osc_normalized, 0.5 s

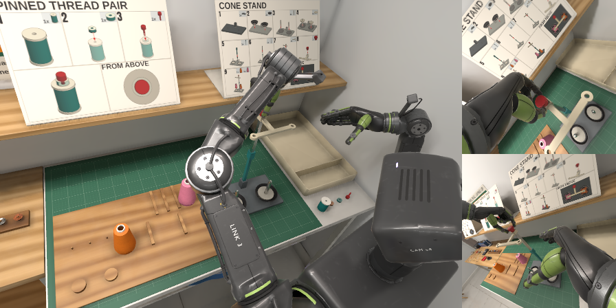R 358 -284 1183, 16 89 -42, 98 -18 0, 96, tips 15 -12 123, 21 106 124, 4 106 125, -13 107 122, -28 104 102. L 515 -116 1202, 1 0 -100, -85 53 -1, 15, tips 13 -26 124, 17 -68 126, 7 -44 68, -9 -40 60, -21 -39 54. Base. Camera 43 415 1681, 53 -48 -70, -56 -81 14

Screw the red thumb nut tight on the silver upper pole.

[0.000, 0.000, 0.000, 0.000, 0.000, 0.000, -1.00, 0.000, 0.000, 0.000, 0.000, 0.000, 0.000, 0.000, 0.000, 0.000, 0.000, 0.000, 0.000, 0.000, 0.000, 0.000, 0.000, 0.000, 0.000, 0.000, 0.000, 0.000, 0.47, 0.013, 0.041, 0.000, -0.008, -0.038, 0.001, 0.000, 0.000, 0.036, 0.001, 0.000, 0.029, -0.004, -0.001, 0.020, 0.000, 0.000, 0.000]
